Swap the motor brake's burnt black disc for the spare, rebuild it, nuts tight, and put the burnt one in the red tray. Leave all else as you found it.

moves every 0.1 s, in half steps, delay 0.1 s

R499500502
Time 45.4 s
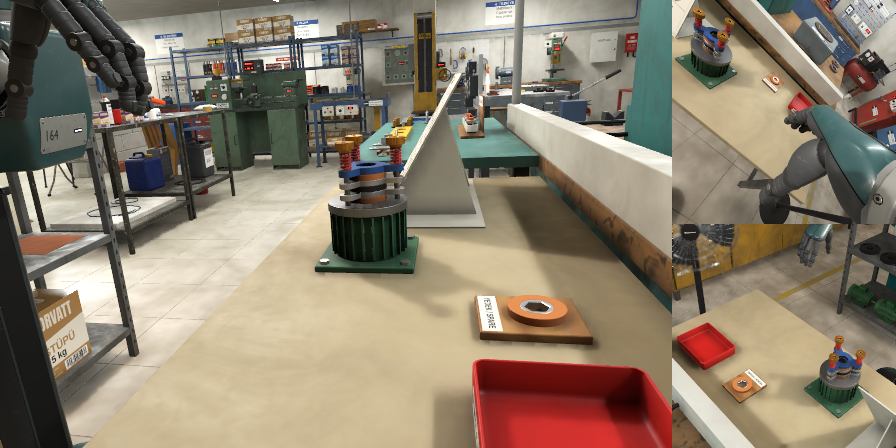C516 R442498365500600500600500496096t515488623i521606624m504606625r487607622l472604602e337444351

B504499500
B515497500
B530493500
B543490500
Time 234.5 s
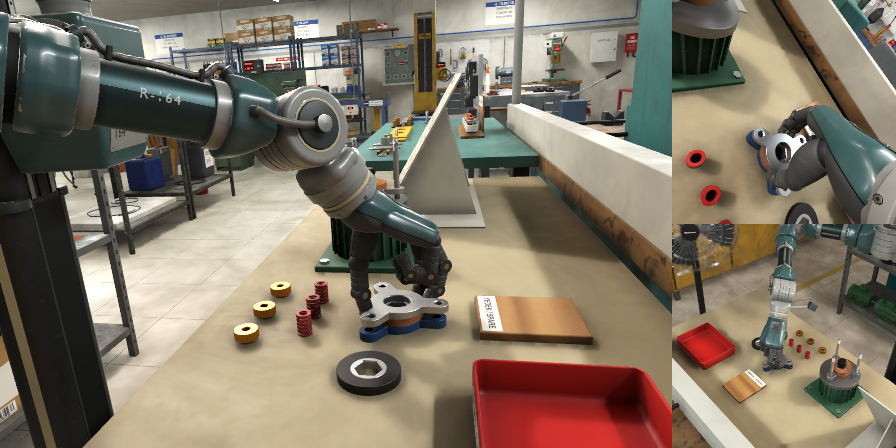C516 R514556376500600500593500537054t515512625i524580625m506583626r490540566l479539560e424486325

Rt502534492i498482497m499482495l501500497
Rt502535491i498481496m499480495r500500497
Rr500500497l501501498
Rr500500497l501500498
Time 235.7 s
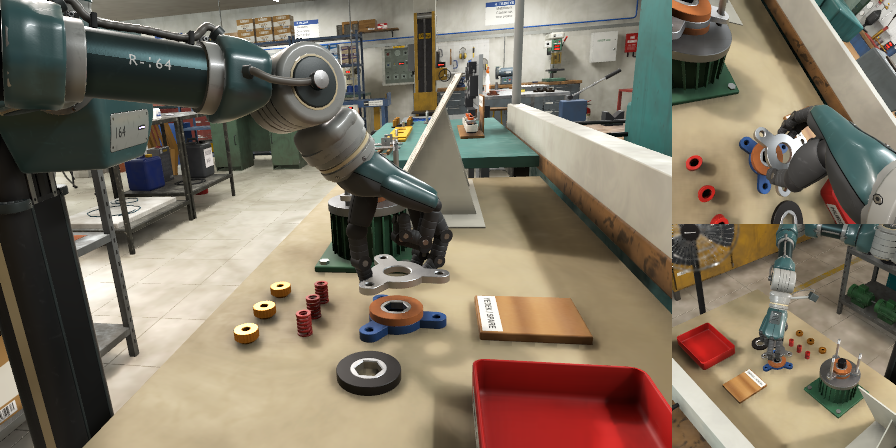C516 R514541376500600500593500537051t515513624i524578625m506581625r490541557l479540552e421483324

R500386519r500501499l500501499
R498400546
R495418573
R494440595500498500500
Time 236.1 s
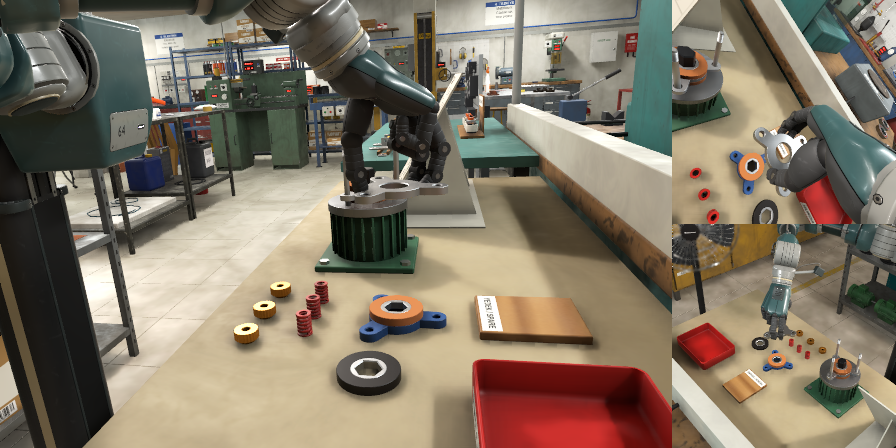C516 R514520382500600500593500537051t515513624i524578625m506581625r490542556l478541551e426477326

R494460608
R492476614e562466528
R491486616e565462533
R491494616e570464542
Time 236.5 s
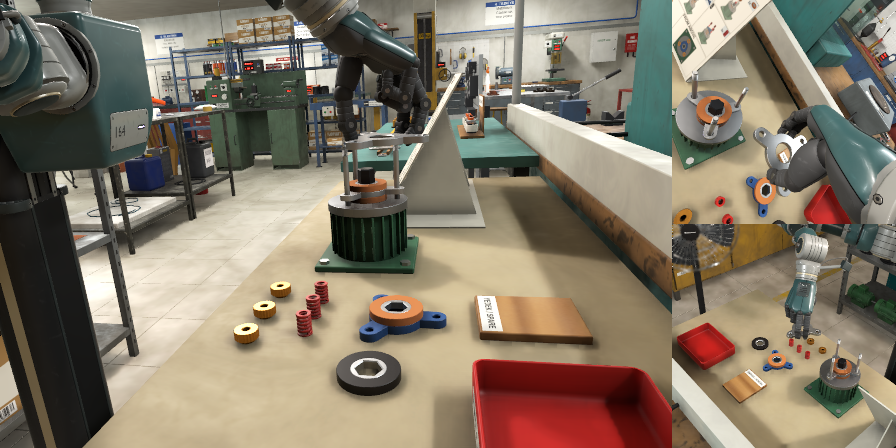C516 R512512403500600500593500538051t515513624i524578625m506581625r490542556l478541551e439469332

R492498614e572470547
R492498605e567474549
R493498591502498501500e557478548
R494498557
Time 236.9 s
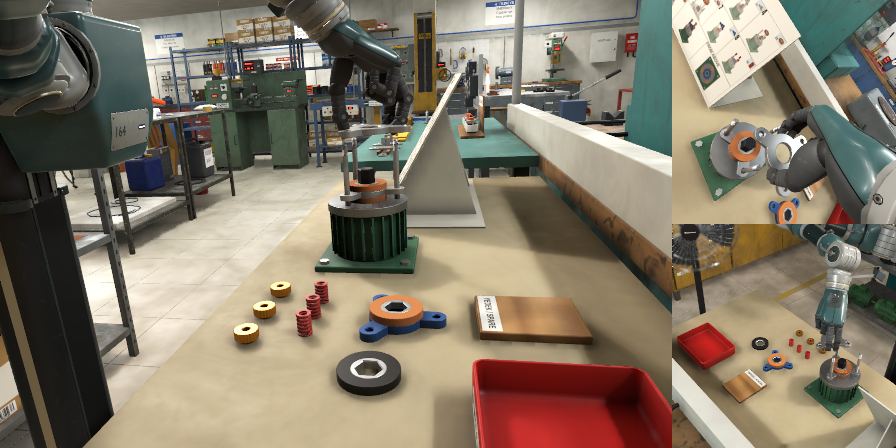C516 R511512425500600500592500538051t515513624i524578625m506581625r490542556l478541551e453463343

R495498526
R496498505501500498500
hold
hold
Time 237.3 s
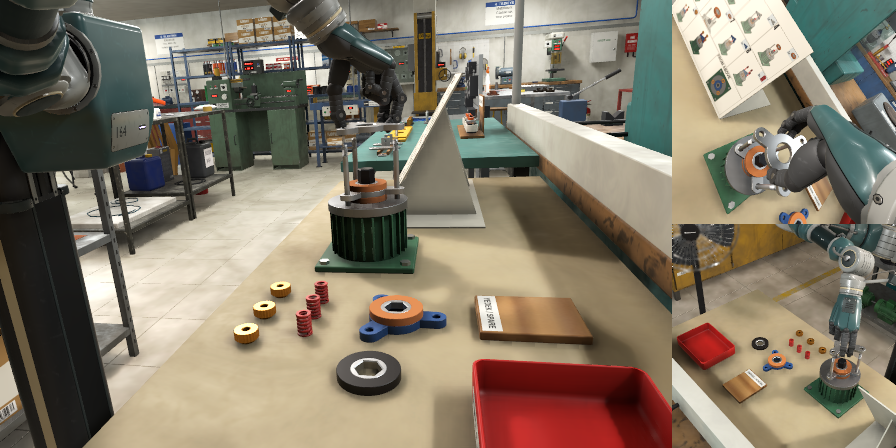C516 R510512430500600500592500539051t515513624i524578625m506581625r490542556l478541551e455463344

hold
R497502503500494500500
R494508504500490500500
R494524504
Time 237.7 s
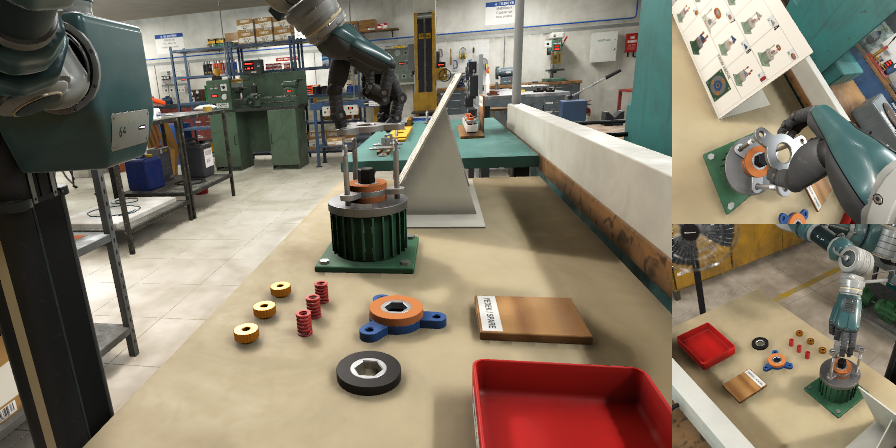C516 R510513430500600501591500541051t515513624i524578625m506581625r490542556l478541551e454463344

R496540505
R497548503
R497548501
R497548501e504516499
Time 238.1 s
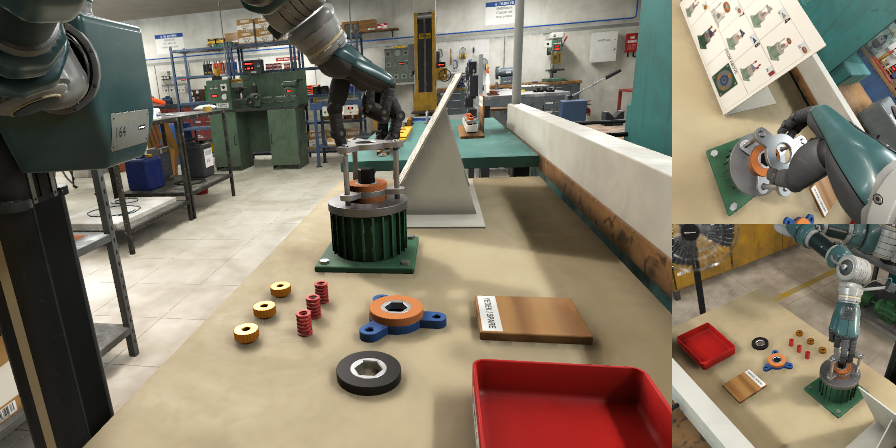C516 R510521431500600501590500543051t515513624i524578625m506581625r490542556l478541551e456468343

R497548501498498499500e506520500
R497540503e506520500
R497532503500500500500t501527495i498486498m500486497r500501500e504518499
R499516502500502500500t500509499i499495499m500495499e502506501
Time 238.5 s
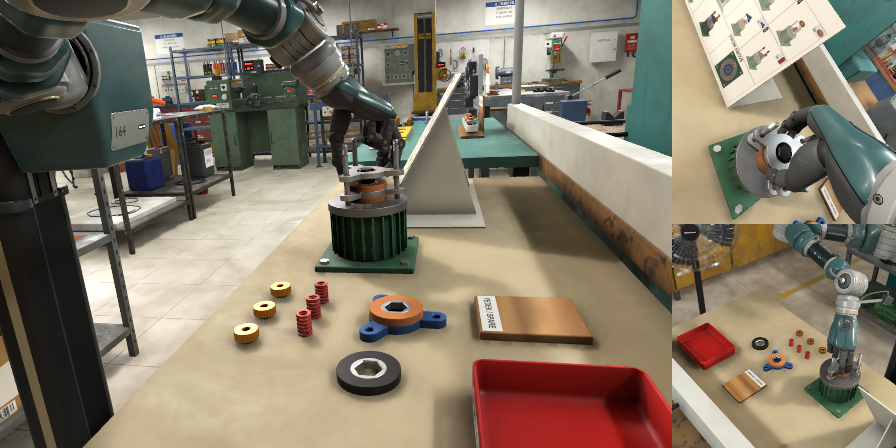C516 R510530431500600500590500543051t515513624i524578625m506581625r490542556l478541551e457471344

R499502502500504500500t500499500i500501500m500501500r500499500
Rt500499500r500499500
Rt500499500i500502500m500502500
Rt501499500i500502500m500502500
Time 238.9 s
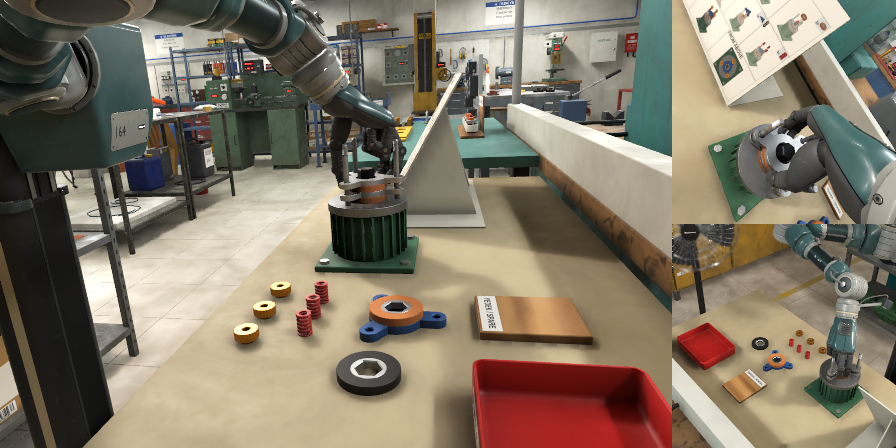C516 R510531431500600500591500542056t515510624i525580625m506583625r490542556l478541551e457471344

Rt501494500i500506500m500506500r500500501l500499501
Rt500493500i499507500m500507500r500498503l501498503
Rt500496500m500504500r500499506l501498505
R497494503t499500500m500499500
R497474503t500502500m500498500r500500503
